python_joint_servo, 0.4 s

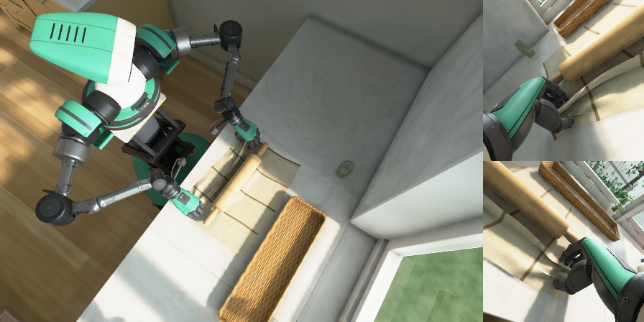R joints 98 66 -94 124 -126 69 -114, 498 -199 930, 1 0 -100, 100 0 1, 35, tips 14 16 124, 21 66 125, 4 66 125, -12 65 122, -27 90 109. L joints 91 53 -86 118 50 -75 70, 522 134 930, 2 -2 -100, -100 -1 -2, 34, tips 15 -16 124, 21 -66 126, 4 -66 125, -13 -65 122, -28 -68 109. Torso joints 228. Base. Camera 815 -299 2082, -22 29 -93, 83 55 -2
right.servo_j([1.710, 1.156, -1.635, 2.167, -2.193, 1.197, -1.997])
right.gripper.move(0.035)
right.move_thumb(0.014, 0.016, 0.124)
right.move_index(0.021, 0.066, 0.125)
right.move_middle(0.004, 0.066, 0.125)
right.move_ring(-0.012, 0.065, 0.122)
right.move_little(-0.027, 0.090, 0.109)
left.servo_j([1.588, 0.919, -1.501, 2.055, 0.877, -1.308, 1.229])
left.gripper.move(0.034)
left.move_thumb(0.015, -0.016, 0.124)
left.move_index(0.021, -0.066, 0.126)
left.move_middle(0.004, -0.066, 0.125)
left.move_ring(-0.013, -0.065, 0.122)
left.move_little(-0.028, -0.068, 0.109)
torso.move(0.228)
base.move(0.000, 0.000, 0.000)

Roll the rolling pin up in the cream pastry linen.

right.servo_j([1.701, 1.143, -1.640, 2.142, -2.202, 1.184, -2.001])
right.gripper.move(0.022)
right.move_thumb(0.015, 0.023, 0.124)
right.move_index(0.021, 0.059, 0.125)
right.move_middle(0.004, 0.058, 0.125)
right.move_ring(-0.012, 0.057, 0.122)
right.move_little(-0.027, 0.091, 0.109)
left.servo_j([1.580, 0.907, -1.505, 2.027, 0.870, -1.295, 1.219])
left.gripper.move(0.018)
left.move_thumb(0.015, -0.025, 0.124)
left.move_index(0.021, -0.056, 0.126)
left.move_middle(0.004, -0.058, 0.125)
left.move_ring(-0.013, -0.056, 0.122)
left.move_little(-0.028, -0.059, 0.109)
